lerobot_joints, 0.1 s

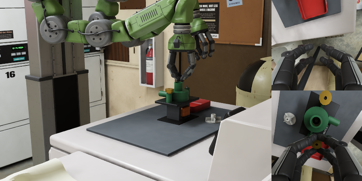R joints -27 22 51 43 67 -156 -111, 551 43 143, 0 0 -100, -91 -41 0, 0, tips 19 -5 147, 18 7 146, -18 7 146, -18 -6 146. L joints 12 -29 87 72 120 147 94, 488 283 189, 30 6 -95, -93 27 -27, 16, tips 18 16 147, 18 -16 147, -18 -16 147, -18 16 147. Torso joints 788. Base. Camera 1282 -985 378, -66 72 -22, 74 68 -2
{"right_j1.pos": -27.2, "right_j2.pos": 22.3, "right_j3.pos": 51.0, "right_j4.pos": 42.6, "right_j5.pos": 66.6, "right_j6.pos": -155.9, "right_j7.pos": -110.5, "right_grip.pos": 0, "right_thumb_x.pos": 19.0, "right_thumb_y.pos": -5.4, "right_thumb_z.pos": 146.6, "right_index_x.pos": 18.4, "right_index_y.pos": 7.2, "right_index_z.pos": 146.4, "right_middle_x.pos": -18.4, "right_middle_y.pos": 6.7, "right_middle_z.pos": 146.2, "right_ring_x.pos": -18.4, "right_ring_y.pos": -6.4, "right_ring_z.pos": 146.1, "left_j1.pos": 11.9, "left_j2.pos": -29.0, "left_j3.pos": 87.4, "left_j4.pos": 71.8, "left_j5.pos": 120.4, "left_j6.pos": 147.4, "left_j7.pos": 93.6, "left_grip.pos": 13, "left_thumb_x.pos": 18.4, "left_thumb_y.pos": 16.2, "left_thumb_z.pos": 146.6, "left_index_x.pos": 18.4, "left_index_y.pos": -15.8, "left_index_z.pos": 146.6, "left_middle_x.pos": -18.4, "left_middle_y.pos": -15.8, "left_middle_z.pos": 146.6, "left_ring_x.pos": -18.4, "left_ring_y.pos": 15.8, "left_ring_z.pos": 146.6, "t1.pos": 787.6, "forward.pos": 0.0, "left.pos": 0.0, "turn_left.pos": 0.0}

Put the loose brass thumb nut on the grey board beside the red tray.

{"right_j1.pos": -28.1, "right_j2.pos": 11.9, "right_j3.pos": 61.0, "right_j4.pos": 41.2, "right_j5.pos": 62.8, "right_j6.pos": -151.5, "right_j7.pos": -88.9, "right_grip.pos": 0, "right_thumb_x.pos": 18.4, "right_thumb_y.pos": -1.6, "right_thumb_z.pos": 144.2, "right_index_x.pos": 18.4, "right_index_y.pos": 1.4, "right_index_z.pos": 144.1, "right_middle_x.pos": -18.4, "right_middle_y.pos": 1.1, "right_middle_z.pos": 143.5, "right_ring_x.pos": -18.4, "right_ring_y.pos": -2.4, "right_ring_z.pos": 144.1, "left_j1.pos": 11.9, "left_j2.pos": -29.0, "left_j3.pos": 87.4, "left_j4.pos": 71.8, "left_j5.pos": 120.5, "left_j6.pos": 147.4, "left_j7.pos": 93.6, "left_grip.pos": 13, "left_thumb_x.pos": 18.4, "left_thumb_y.pos": 16.6, "left_thumb_z.pos": 146.7, "left_index_x.pos": 18.4, "left_index_y.pos": -15.7, "left_index_z.pos": 146.8, "left_middle_x.pos": -18.4, "left_middle_y.pos": -15.7, "left_middle_z.pos": 146.8, "left_ring_x.pos": -18.4, "left_ring_y.pos": 15.7, "left_ring_z.pos": 146.8, "t1.pos": 787.5, "forward.pos": 0.0, "left.pos": 0.0, "turn_left.pos": 0.0}
